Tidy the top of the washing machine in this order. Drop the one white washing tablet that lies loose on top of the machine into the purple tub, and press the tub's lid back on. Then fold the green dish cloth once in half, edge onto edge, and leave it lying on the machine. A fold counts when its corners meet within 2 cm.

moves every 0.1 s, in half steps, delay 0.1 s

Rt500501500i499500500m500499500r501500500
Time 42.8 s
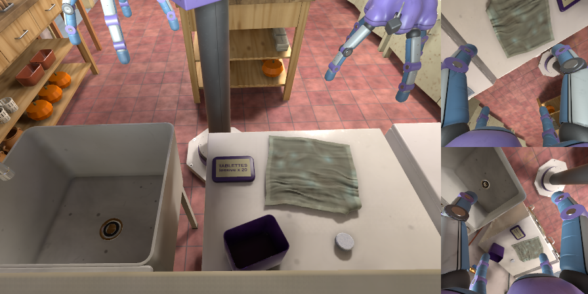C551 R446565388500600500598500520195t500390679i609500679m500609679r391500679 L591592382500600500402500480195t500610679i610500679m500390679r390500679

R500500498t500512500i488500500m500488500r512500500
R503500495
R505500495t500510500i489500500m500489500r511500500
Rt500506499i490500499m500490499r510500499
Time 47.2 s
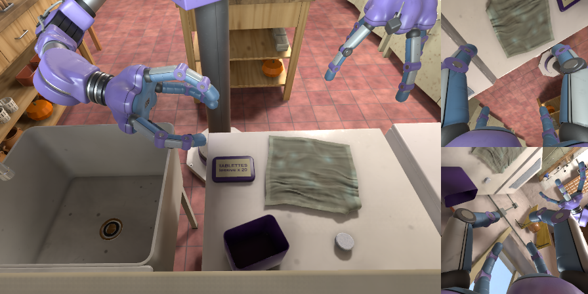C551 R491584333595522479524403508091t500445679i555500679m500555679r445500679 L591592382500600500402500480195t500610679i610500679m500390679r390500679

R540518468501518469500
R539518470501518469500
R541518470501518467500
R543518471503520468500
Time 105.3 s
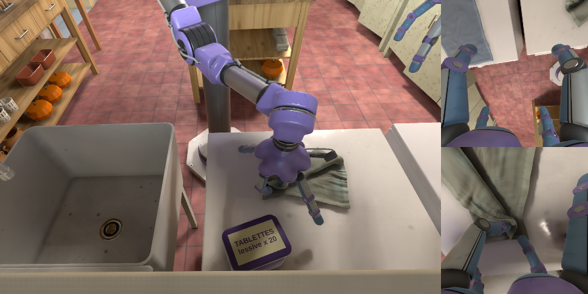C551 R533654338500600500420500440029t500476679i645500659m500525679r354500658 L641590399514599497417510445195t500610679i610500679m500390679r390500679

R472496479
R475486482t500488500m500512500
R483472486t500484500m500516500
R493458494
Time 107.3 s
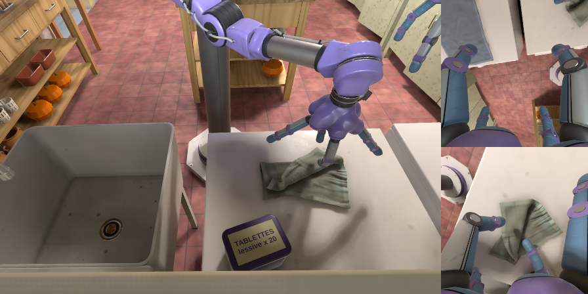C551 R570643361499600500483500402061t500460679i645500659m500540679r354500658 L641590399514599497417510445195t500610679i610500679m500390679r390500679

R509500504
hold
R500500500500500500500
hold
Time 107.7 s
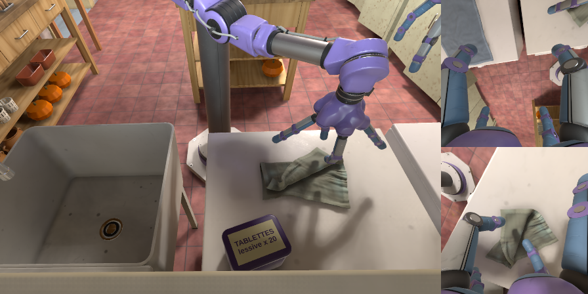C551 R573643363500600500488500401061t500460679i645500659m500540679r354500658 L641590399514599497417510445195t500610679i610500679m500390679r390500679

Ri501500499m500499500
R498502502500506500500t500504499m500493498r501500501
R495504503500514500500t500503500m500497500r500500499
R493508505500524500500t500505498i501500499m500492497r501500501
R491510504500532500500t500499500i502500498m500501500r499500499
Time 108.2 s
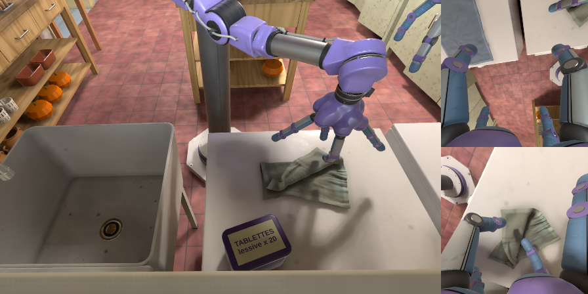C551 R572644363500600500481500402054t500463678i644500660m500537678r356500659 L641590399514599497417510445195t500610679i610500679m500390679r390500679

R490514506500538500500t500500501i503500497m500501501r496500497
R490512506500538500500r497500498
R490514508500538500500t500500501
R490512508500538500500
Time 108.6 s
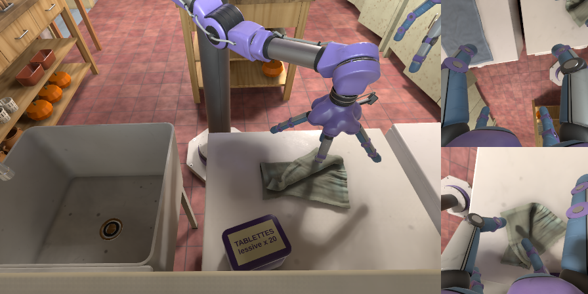C551 R570646364500600500456500410055t500463679i643500660m500537679r354500657 L641590399514599497417510445195t500610679i610500679m500390679r390500679

R490514508502538500500
R490514508502538500500
R489512506500536500500
R490514506500534500500
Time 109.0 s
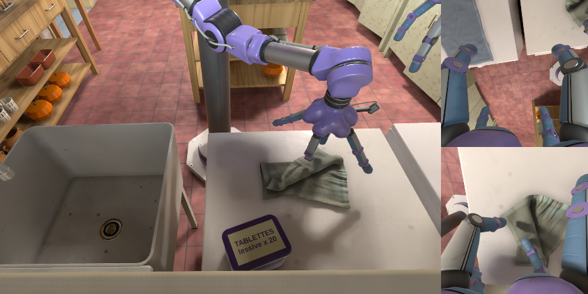C551 R568649366500600500433500426055t500463679i643500660m500537679r355500658 L641590399514599497417510445195t500610679i610500679m500390679r390500679

R493516505500526502500
R495522503500518502500
R497524503
R498526502500502500500
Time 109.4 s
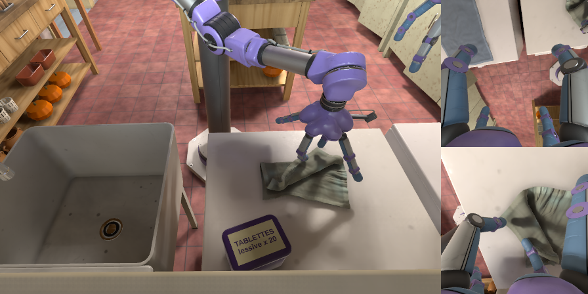C551 R567653367500600500421500439055t500463679i643500660m500537679r355500658 L641590399514599497417510445195t500610679i610500679m500390679r390500679

R500520500
R500514500
hold
R500504500
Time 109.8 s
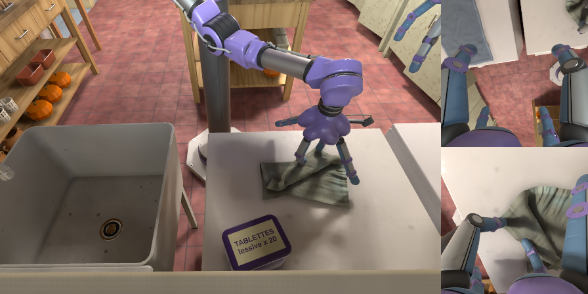C551 R566656367500600500421500439055t500463679i643500660m500537679r355500658 L641590399514599497417510445195t500610679i610500679m500390679r390500679

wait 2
Rm500501500
R500504500
hold
R500506500
R500506500m501501500
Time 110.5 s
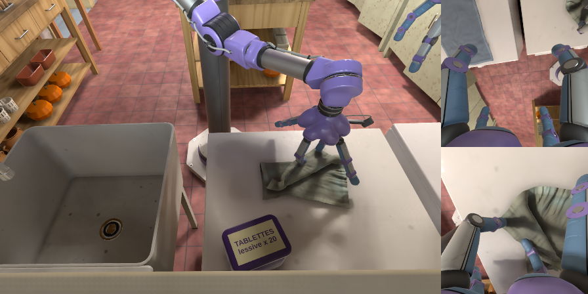C551 R566657367499600500421499439055t500463679i643500660m500537679r355500658 L641590399514599497417510445195t500610679i610500679m500390679r390500679

R500506500t500505500i502500498m501496500
R498506500
R497506497t500505500
R497508497t500505500i503500497m500497501
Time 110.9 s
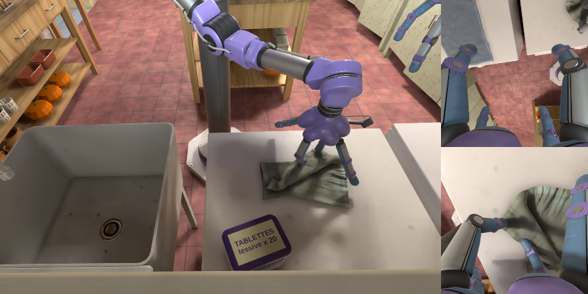C551 R566657367499600500421499439049t500466679i643500661m500535678r355500658 L641590399514599497417510445195t500610679i610500679m500390679r390500679

R497508497t500505500m500497501
R496506499t500505500
R496508499t500505500m501497501
R496508499t500505500m501497501
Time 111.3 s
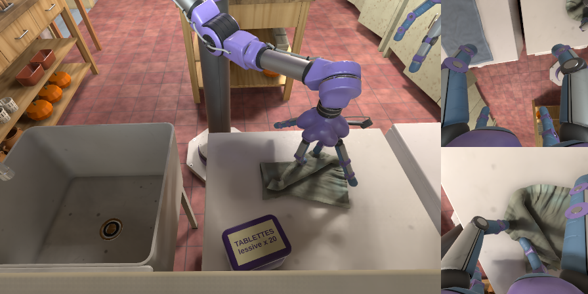C551 R565657366499600499421499439039t500472679i642500661m499530678r355500658 L641590399514599497417510445195t500610679i610500679m500390679r390500679

R495508497t500505500m501497501
Rt500505500m500497501
R496508499t500505500m501497501
R496508499t500505500m501497501
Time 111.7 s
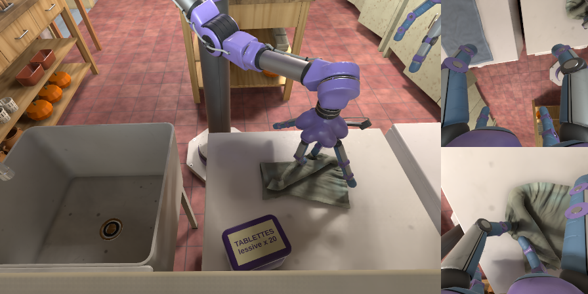C551 R565657365499600499421499439028t500478679i642500661m499526678r355500658 L641590399514599497417510445195t500610679i610500679m500390679r390500679

R496508499t500505500m501497501
R496508499t500506500m501497501
R496508499t500506500m501497501
R496510499t500506500m500497501
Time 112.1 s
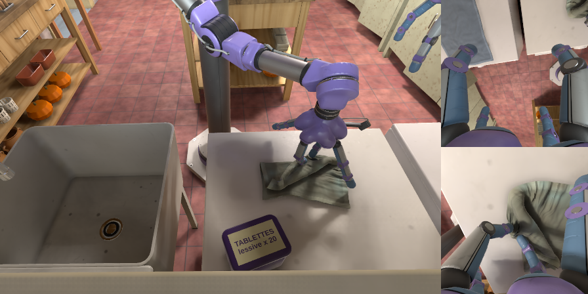C551 R564657365499600499421499439018t500484679i642500661m500521678r355500658 L641590399514599497417510445195t500610679i610500679m500390679r390500679

R496510499t500506500m500497501
R496508499t500506500m500499501
R496508499t500506499m501502500
Rt500508500
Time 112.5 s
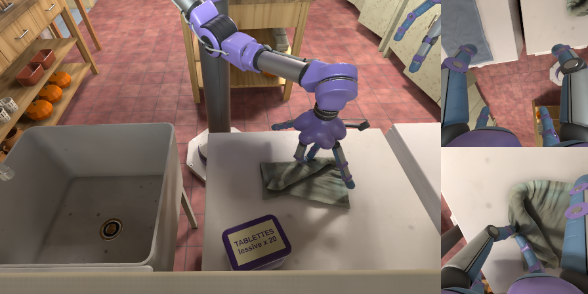C551 R563657364500600499421499439008t500490680i642500661m499517678r355500658 L641590399514599497417510445195t500610679i610500679m500390679r390500679

R498510502t500506497m501496498r500500499
Rt500509494i501500499m501488495r503500502
Rt500513489i497500503m500479490r506500505
Rt500515489i493500505m500479489r507500506
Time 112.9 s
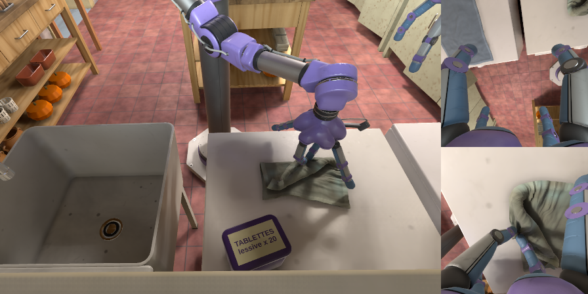C551 R563657364500600500421500439004t500494680i642500661m500518678r358500661 L641590399514599497417510445195t500610679i610500679m500390679r390500679

Rt500515490i492500506r506500505
Ri492500505r505500504
Ri492500505r505500503
R500500500i492500505r503500502
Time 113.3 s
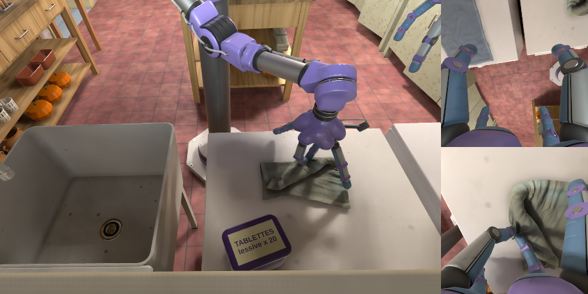C551 R563657364500600500421499439003t500493679i633500668m500515677r367500668 L641590399514599497417510445195t500610679i610500679m500390679r390500679

R500498498500496500500i492500505r502500501
R501494494500490498500i492500505r505500503
R503480486502482498500r504500502
R505466477502476498500r504500503
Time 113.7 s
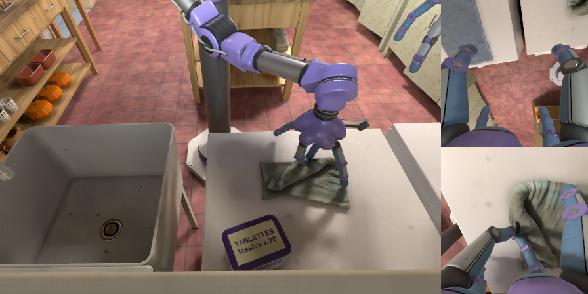C551 R563657364500600500423500436003t500493679i624500674m500515677r371500671 L641590399514599497417510445195t500610679i610500679m500390679r390500679

R508460471500472500500r504500502
R508460471500470500500
R509462467500470500500r499500499
R510466465500472498500r501500500
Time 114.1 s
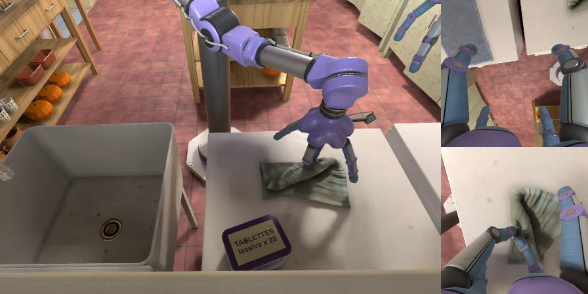C551 R564649358500600501437500423003t500493679i621500676m499515677r377500674 L641590399514599497417510445195t500610679i610500679m500390679r390500679

R508474471500478498500r503500501
R504482480500486500500r504500502
R502492490498492500500r504500502
Rr504500502
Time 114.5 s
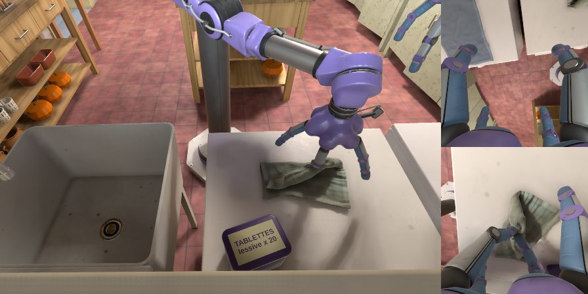C551 R566644353500600501450501413002t500493679i621500676m499515677r379500675 L641590399514599497417510445195t500610679i610500679m500390679r390500679

R500502500500500500500
hold
Rr502500500
hold
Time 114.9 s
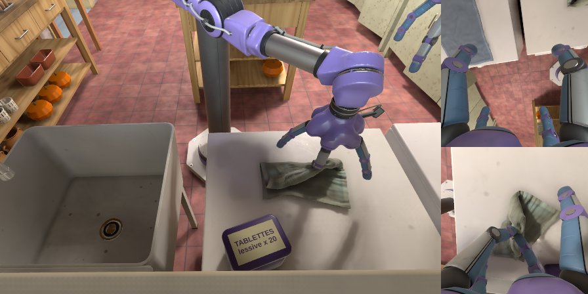C551 R566643352500600501451501413002t500493679i621500676m499515677r383500677 L641590399514599497417510445195t500610679i610500679m500390679r390500679

R500500498498498500500r501500500
R502496490498492498500
R506490481495482497500
R507486469491474494500
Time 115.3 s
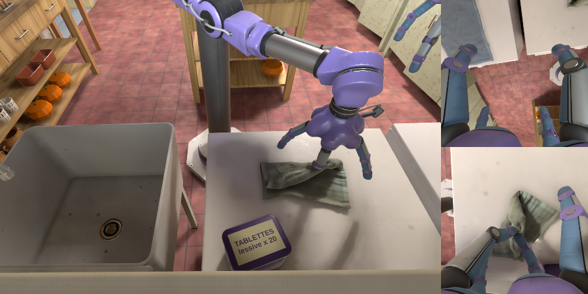C551 R566643351501600500453500412002t500493679i621500676m499515677r384500677 L641590399514599497417510445195t500610679i610500679m500390679r390500679

R510490465488470491500
R508498463486468491500
R510508465483468492500
R510512463481468492500
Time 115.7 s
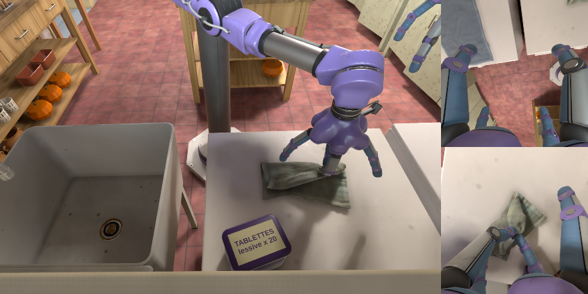C551 R568642344507600493472495404002t500493679i621500676m498515677r384500677 L641590399514599497417510445195t500610679i610500679m500390679r390500679

R510518463481468492500
R507522467483468494500
R507524469482470496500
R508526471482470496500
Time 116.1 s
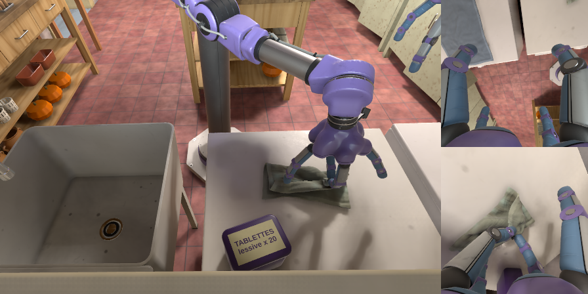C551 R570645337514598483495484401002t500493679i621500676m497515677r384500677 L641590399514599497417510445195t500610679i610500679m500390679r390500679

R508530475482470496500
R507532477480468498500
R506530481484472499500
R503522486488480499500
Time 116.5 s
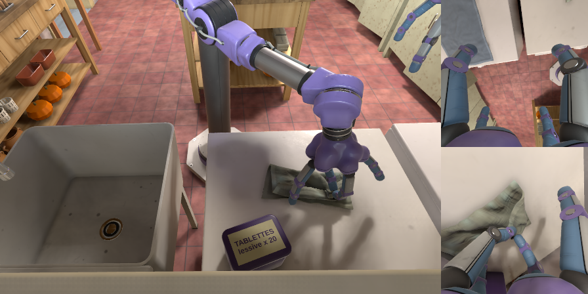C551 R572651331521595475516472406002t500493679i621500676m496515677r384500677 L641590399514599497417510445195t500610679i610500679m500390679r390500679

R502512492492490500500
hold
hold
R500502500500500500500
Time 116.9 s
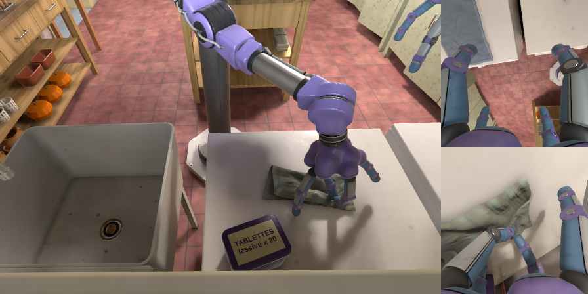C551 R572654329523593471525466409002t500493679i621500676m496515677r384500677 L641590399514599497417510445195t500610679i610500679m500390679r390500679

hold
hold
hold
R501500494498494500500
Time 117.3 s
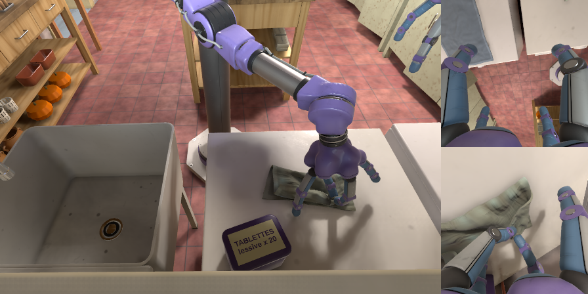C551 R572654329523593471525466409002t500493679i621500676m496515677r384500677 L641590399514599497417510445195t500610679i610500679m500390679r390500679

R504500491494488501500i500500499
R503502495493486503500t500507494i507500496m504488493r492500496
R502504500493486503500t500493498i515500491m504500498r483500491
R502504498494486501500t500481501i516500490m504508501r477500486
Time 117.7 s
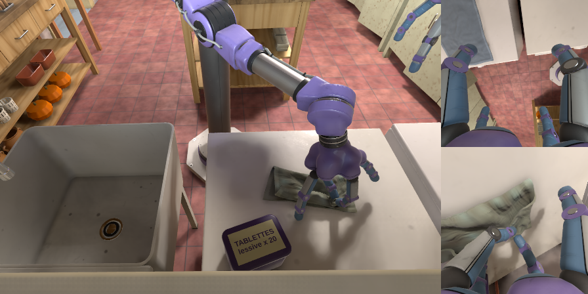C551 R573654328525592470533463413003t500492679i623500674m496515677r381500675 L641590399514599497417510445195t500610679i610500679m500390679r390500679

R503506497494486501500t500483500i515500490m504511502r479500486
R503502495493486503500t500485501i511500491m503511503r485500489
R503500497493488503500t500490501i510500492m501505502r491500493
R503500497491488502500t500491502
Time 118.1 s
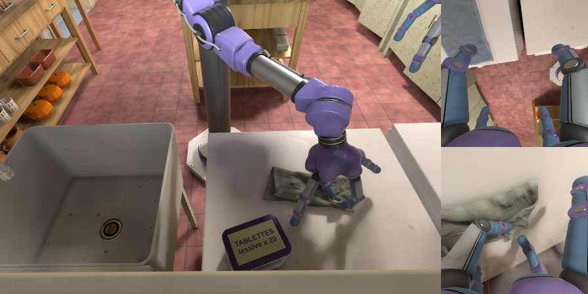C551 R574654327527591468542459419029t500476677i641500662m500525679r357500660 L641590399514599497417510445195t500610679i610500679m500390679r390500679

R502500498491488502500m499499500
R503500497494492501500t500495502i501500499
R503500497
R501502496498500498500t500498502
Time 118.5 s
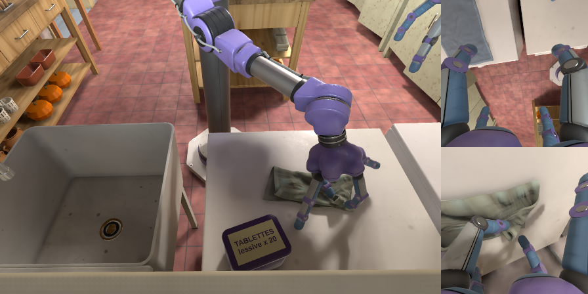C551 R575654326528590466548456424034t500472678i646500658m500525679r355500658 L641590399514599497417510445195t500610679i610500679m500390679r390500679

R503502497t500499502
R508502493497500497500t500501502
R515502489495500495500
R517502489495500495500t500501501
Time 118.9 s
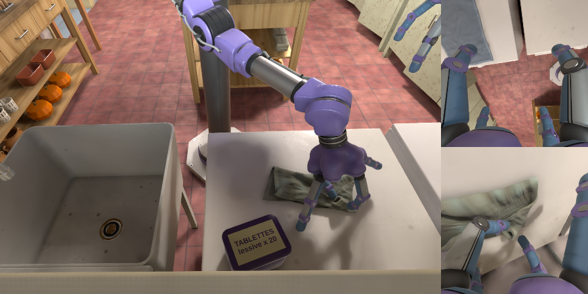C551 R576653325530589464547454425032t500473679i646500658m500525679r355500658 L641590399514599497417510445195t500610679i610500679m500390679r390500679

R517500487493500494500
R517500487492500492500t500500501
R517502487492500492500
hold
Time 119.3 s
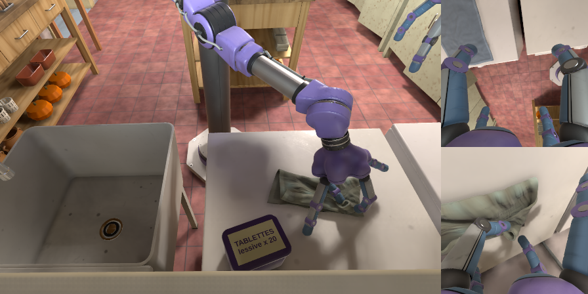C551 R579653322534585460545448427030t500475680i646500658m500525679r355500658 L641590399514599497417510445195t500610679i610500679m500390679r390500679

R505500497t500499500
R502500498
hold
hold
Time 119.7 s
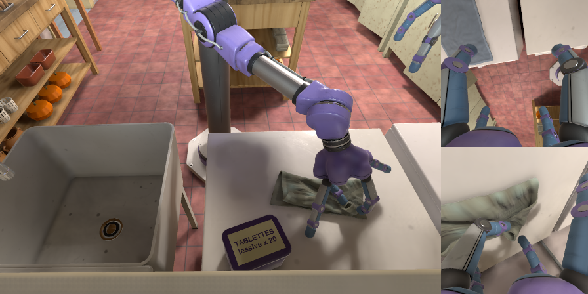C551 R580653322535584459544447428030t500475679i646500658m500525679r355500658 L641590399514599497417510445195t500610679i610500679m500390679r390500679

hold
R502498498
R505496497498502498500
R510494492495502495500t500499500
R513494488492500492500
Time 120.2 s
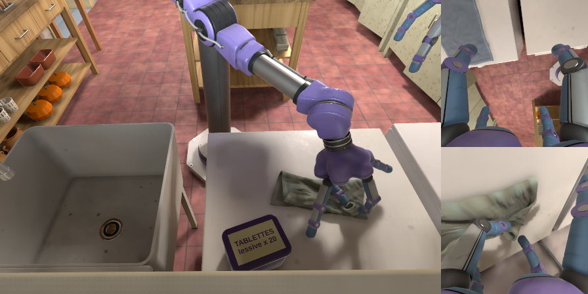C551 R581652321535584459544446428030t500475679i646500658m500525679r355500658 L641590399514599497417510445195t500610679i610500679m500390679r390500679

R518494483486500489500
R520496482484500488500
R522490482484500488500t500501500
R518480483488500489500
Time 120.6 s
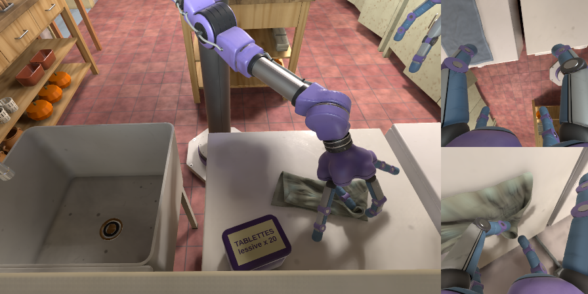C551 R584651318540578452539438432031t500474679i646500658m500525679r355500658 L641590399514599497417510445195t500610679i610500679m500390679r390500679

R510468490497500495500
R503456495503500503500t500495500m500506500
R492454507508500508500t500493500m500507500
R475464519512500511500m500507500
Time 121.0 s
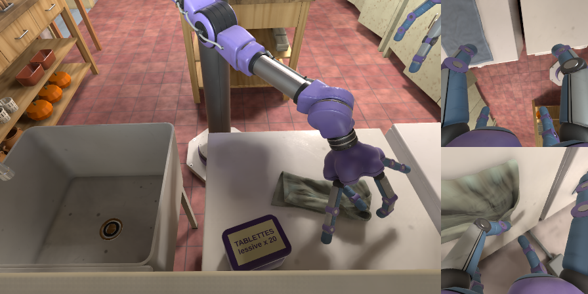C551 R587645316543575449537434435031t500474679i646500658m500525679r355500658 L641590399514599497417510445195t500610679i610500679m500390679r390500679

R454478533515500514500
R437488544519500516500
R429492552520500519500
R425494553520502519500
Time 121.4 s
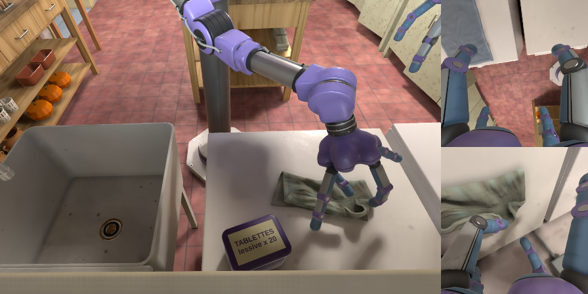C551 R578639322536583457543445429044t500468679i646500658m500532679r355500658 L641590399514599497417510445195t500610679i610500679m500390679r390500679

R425502553518502518500
R423512551517500516500
R426520549515500514500
R430524546512500511500
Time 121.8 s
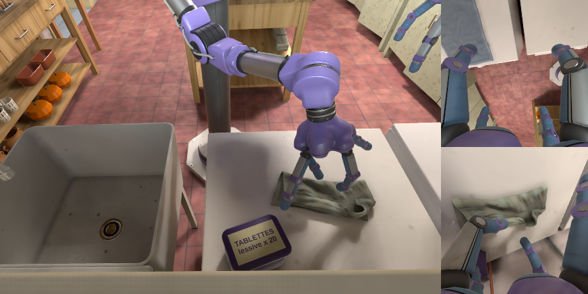C551 R563639334526591467548459423044t500468679i646500658m500532679r355500658 L641590399514599497417510445195t500610679i610500679m500390679r390500679

R445520537508500508500
R459516528507500506500
R479510514505500505500
R491504504
